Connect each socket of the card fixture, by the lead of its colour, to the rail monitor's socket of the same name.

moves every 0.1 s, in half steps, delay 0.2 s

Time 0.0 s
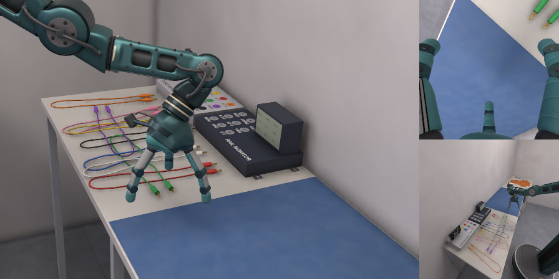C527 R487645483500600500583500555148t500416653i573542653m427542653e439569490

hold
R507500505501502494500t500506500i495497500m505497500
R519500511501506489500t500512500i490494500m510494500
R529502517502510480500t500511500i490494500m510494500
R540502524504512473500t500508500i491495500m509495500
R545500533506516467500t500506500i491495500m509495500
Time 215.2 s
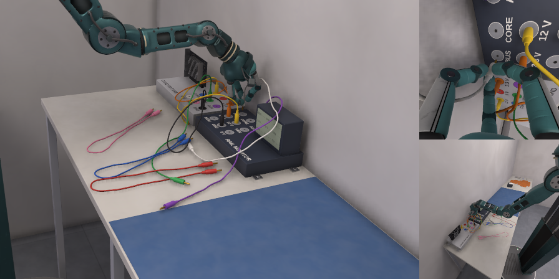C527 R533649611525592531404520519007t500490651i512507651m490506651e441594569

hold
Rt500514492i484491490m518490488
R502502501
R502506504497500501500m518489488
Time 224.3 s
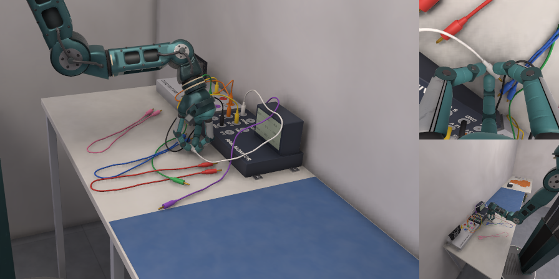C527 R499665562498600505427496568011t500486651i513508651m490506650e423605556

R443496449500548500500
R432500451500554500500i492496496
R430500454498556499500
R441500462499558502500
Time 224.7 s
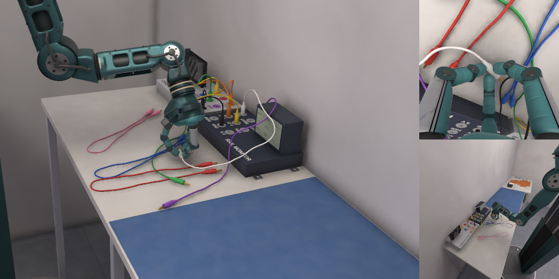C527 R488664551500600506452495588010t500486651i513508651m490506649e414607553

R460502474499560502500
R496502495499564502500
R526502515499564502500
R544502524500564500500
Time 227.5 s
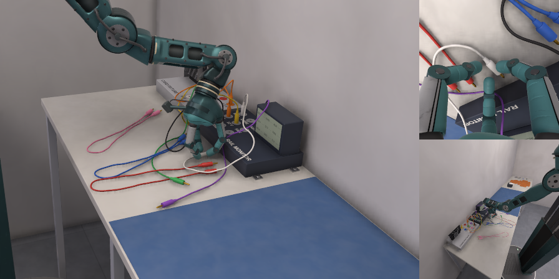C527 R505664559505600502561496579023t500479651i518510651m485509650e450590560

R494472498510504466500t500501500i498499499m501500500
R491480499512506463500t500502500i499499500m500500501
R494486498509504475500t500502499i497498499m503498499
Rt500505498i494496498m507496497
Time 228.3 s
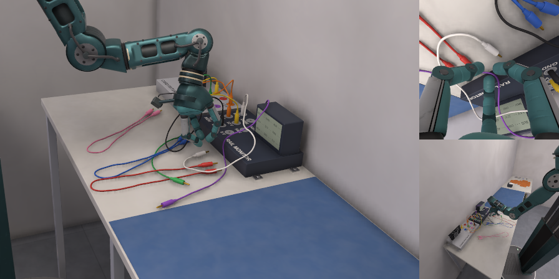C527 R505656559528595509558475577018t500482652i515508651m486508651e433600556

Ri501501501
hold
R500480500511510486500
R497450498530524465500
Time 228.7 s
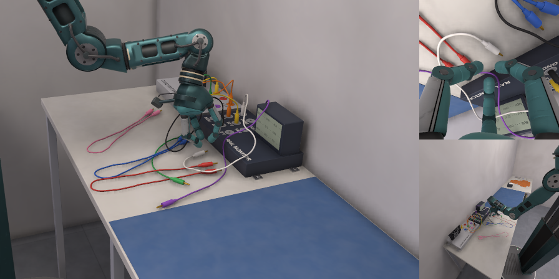C527 R504656559528595509558475577022t500481652i517510652m483510652e433600556

R488426492545534453500t500504500i496498500m503498501
R479414489558542454500i495497500
R468426484565550466500t500505500i495497500m504498500
R451466473566556486500t500505500i495497499m505497499
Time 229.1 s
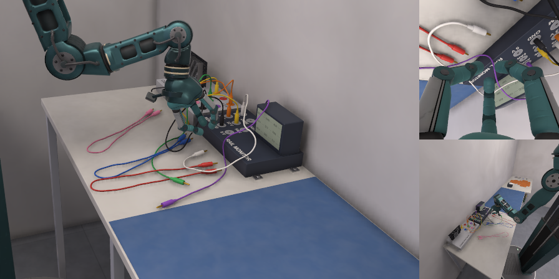C527 R504644558554581523561443556018t500483652i515509653m484509653e422605552

R447510471567554507500t500504500i495497500m505497500
R466546478566548526500t500505500i496497500
R487566487561540537500t500505500i496498500m504498500
R501568491552530541500t500505500i495497500m505497500
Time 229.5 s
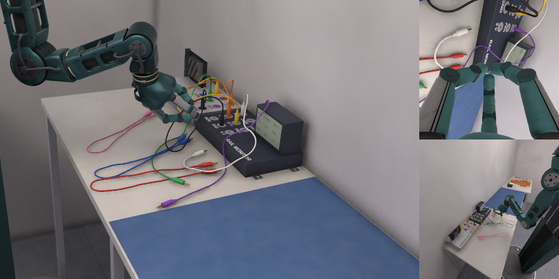C527 R494641553569564533570430489005t500489652i509505653m490506653e405608548

R504558493541522536500t500505500m505497500
R505544496529516528500t500503498i495497497m505497497
R501530498519510519500t500506497i493496496m507496496
R500514500508504510500i493496496
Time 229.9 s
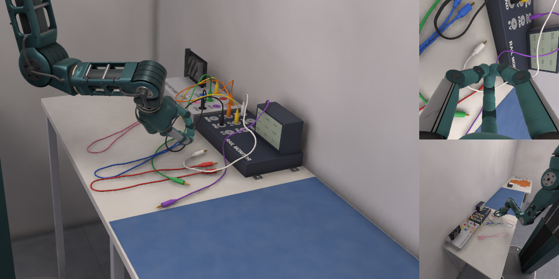C527 R494654552559569543580459456000t500492653i507504654m493504654e413607544

Rt500506498
hold
hold
R508506513500498500500t500505498m506497497
R515514524500496500500t500500499i498499498m501499498
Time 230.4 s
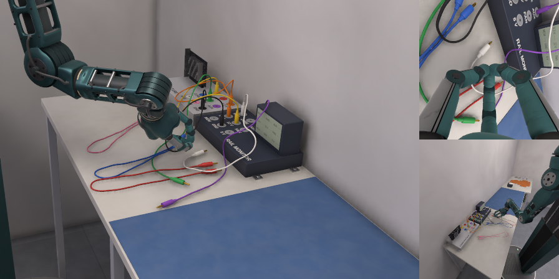C527 R494656552557570544581464453000t500493653i507504653m493504653e415606543

R519516529500492500500t500493499i505503499m495503499
R521518530499490497500t500490499i508505499m493504499
R520520527t500493500i507504500
R515524524500496500500
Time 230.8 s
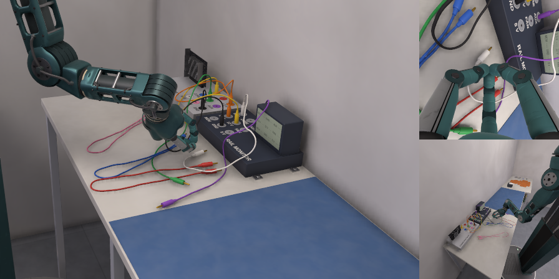C527 R497658556555570546582464456002t500491653i508504653m492505652e417606543

R511524517t500499500
R508524510
R502520504
R500512500
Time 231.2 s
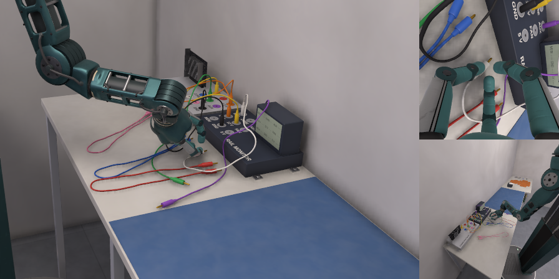C527 R501663561554569548584463459016t500484653i514508653m486508652e421605543

R500508500
R500506500t500503500i497498500m502499500
R500506500t500505500i495497500m504498500
R500508500
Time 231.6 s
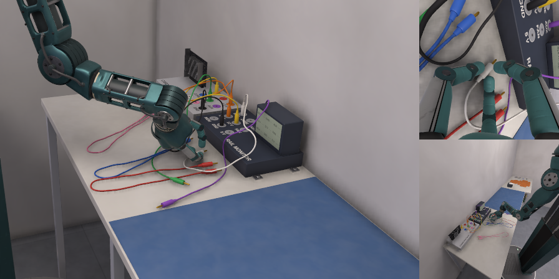C527 R501666561554569548584463459016t500483652i515508653m486508652e422605543

R501508498t500500499i498499499m502499499
R502510501t500501498i497498497m504498497
Rm504498497
R500506500
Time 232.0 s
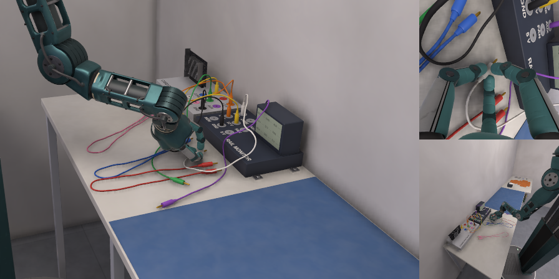C527 R501666561554569548583463459009t500487652i510506653m487507653e423604543

R500500500t500501500
R500490500
R500476500500502500500
R499462502500504500500m503499499
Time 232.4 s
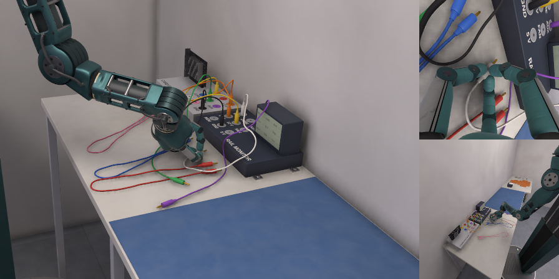C527 R501666561554569548584464459008t500486651i508504650m488507651e422605543

R501458503500512500500
R506458506500520500500
R516464515500524500500
R526472522500526500500
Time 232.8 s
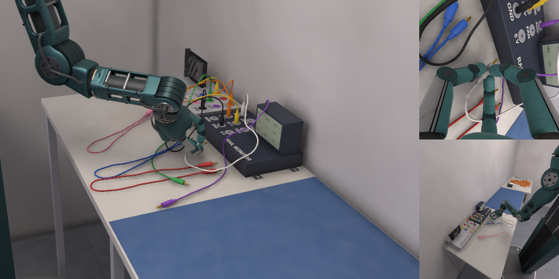C527 R501660562556569545582464455008t500486652i508504650m488507652e420605544

R533482526501524498500
R536492528501518498500
R536502526500510500500
R529508521500504500500
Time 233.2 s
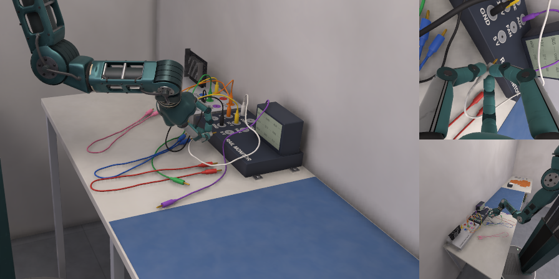C527 R506654565563569534572464441008t500486652i508504650m488507652e417606546

R516512513
R507514504
R500512500502500497500
R498508499504500493500m502499499
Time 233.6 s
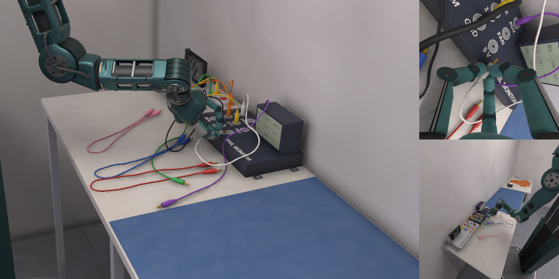C527 R513655570565569531569463438008t500486652i508504650m488507652e422605547

R498508499504500493500t500501500m501500500
R498506499503500492500t500499500m499500500
R498508499503500492500t500498500i501501500m499501500
R498510499503500492500
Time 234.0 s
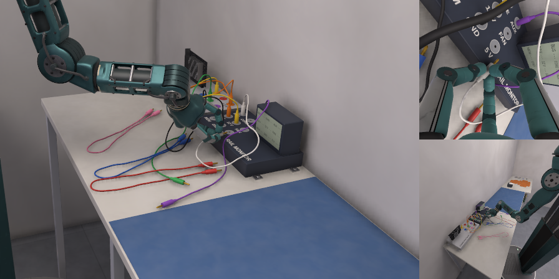C527 R513657570568566533568462437008t500486652i508504650m488507652e420605547

R498510499503500495500
R498508499
hold
hold
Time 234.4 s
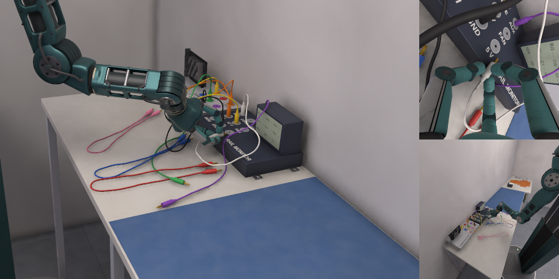C527 R512658570571561535566460436013t500484652i511506651m486508652e418606547

hold
Rt500501501i502501501m501499501
Rt500503501m503498501
Rt500504500i502501501
Rt500505500m505497500
Rt500503499i496498499m504497498
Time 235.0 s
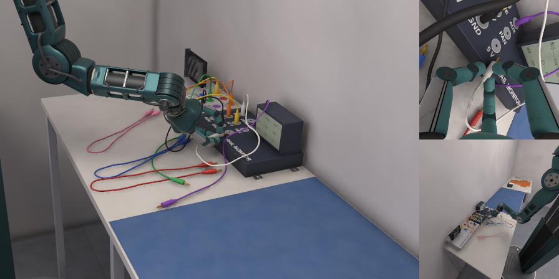C527 R512659570571561535566460436013t500486653i514508652m488507653e418606547

Rt500508496i489493494m511494493
Rt500512492i483490490m517490488
Rt500510494i485492492m515492491
Rt500511494i485491491m515492490
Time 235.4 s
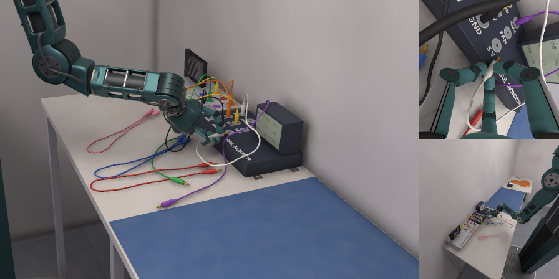C527 R512658570571561535566460436010t500488652i513508652m489506652e418606547

R499502502t500513494i483490490m517491490
Rt500513493i483490489m518490489
R497500501m518491489
R498498499
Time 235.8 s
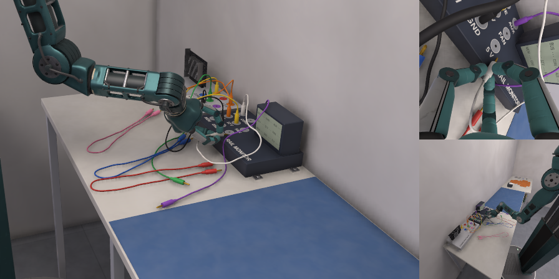C527 R512658570571561535565460436008t500488652i512507651m490506652e418606547

R500494500
R500486500
R500470500t500509495i491495495m512493492
R500454500499500497500
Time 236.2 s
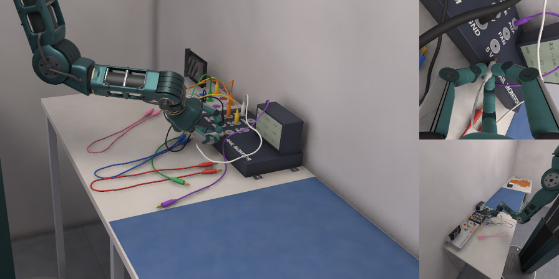C527 R512657570571562534566460436007t500488652i510506650m490506652e418606547

R499434502494496491500
R498420503488492482500
R494412506471482467500
R489412510454470453500t500511495i489494494m514492492
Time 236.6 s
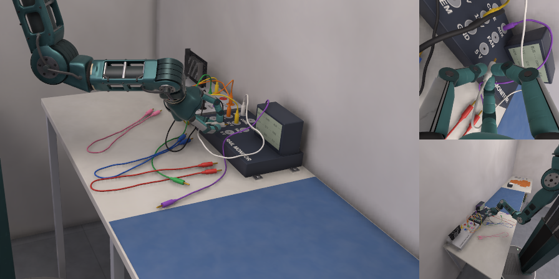C527 R512648570572560534565457437007t500488652i511506650m490506652e416606547

R480422527444460450500t500509495i491495495m512493493
R471440545443454456500
R462466559440450464500t500511494i489494494m514492491
R458488565439446470500t500512494i488493493m516491490
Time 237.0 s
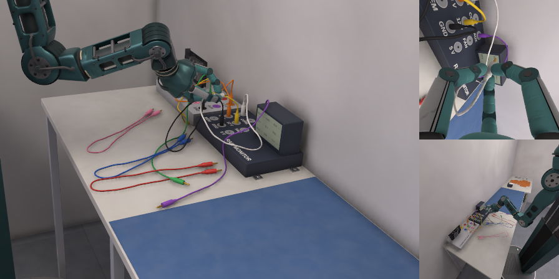C527 R509628574582546535555420475007t500488652i511506650m490506652e408608550

R458500568438444474500t500514493i486492492m518490489
R461504568438444479500
R465504568437444480500
R474502569437444480500
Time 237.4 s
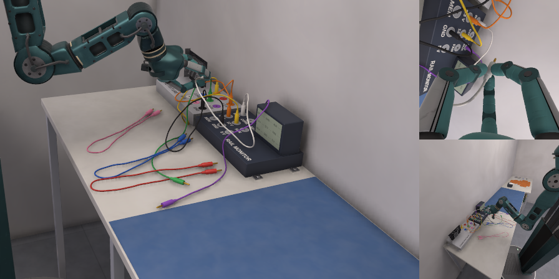C527 R500625588575547546534412534007t500488652i510506650m490506652e404608552

R483500575435446482500
R491502580434448484500t500511494i489493494m515491491
R498502584430450486500t500513493i487492492m516490489
R504502589428452489500t500509495i492495495m512492492
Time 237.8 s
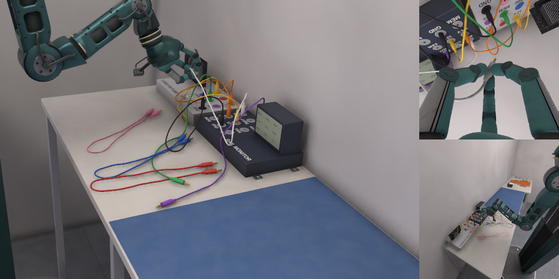C527 R495626602564559549504433574007t500488652i510506651m490506652e407608556

R506504594425456494500t500511494i490494494m514491491
R506510594425460502500t500509495i492495495m512492493
R504522574431470510500m512492493
R506536549438480515500m512492493
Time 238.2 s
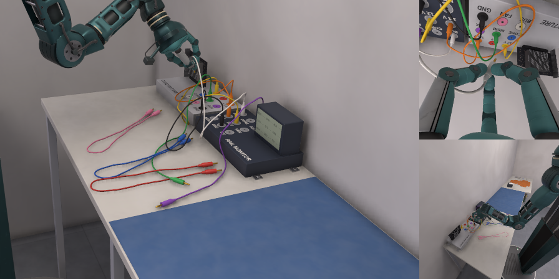C527 R495627621553578534469480593007t500488652i510506651m490506652e417603572

R503552528452488514500
R501570513476494508500t500511494i490494494m514491491
R499576502493498503500t500513494i488492493m515490490
R498564499t500514493i486491492m517489489
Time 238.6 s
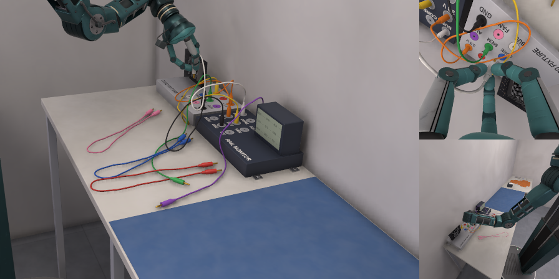C527 R495637633541591501453520586007t500488652i511506651m490506652e426591593

R497540505m517489489
R494520517t500512493i489493493m515490490
R490508527t500509495i492495495m512492492
R489502528i490494494
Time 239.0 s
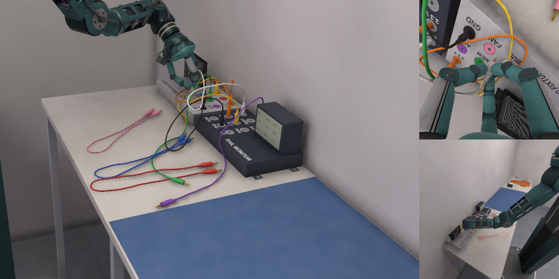C527 R495648633541591501452521585007t500488652i510506651m490506652e427590594

R492500523
R495500511
hold
hold
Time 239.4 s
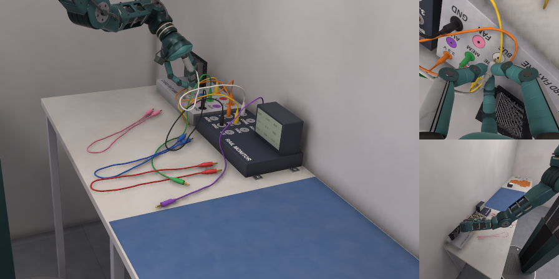C527 R493649639541591501453521586007t500488652i510506651m490506652e427587598

hold
hold
hold
hold
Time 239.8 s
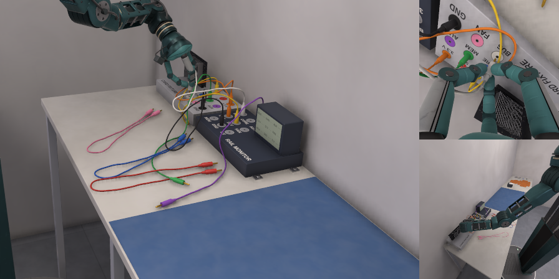C527 R493649639541591501453521586007t500488652i510506651m490506652e427587598

R502502501502500501500
R502504501504500500500t500511495i489494494m514492492
R502506501
R500506500502498501500
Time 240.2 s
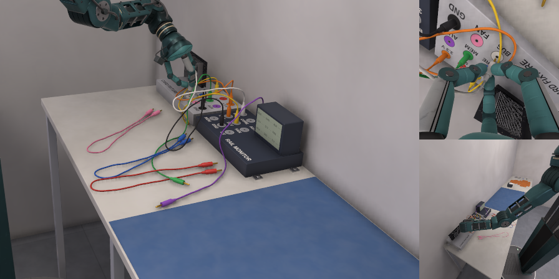C527 R493649639541591502452520586007t500488652i510506651m490506652e427587598

R500506500
R498508499
R500508500
R500508500
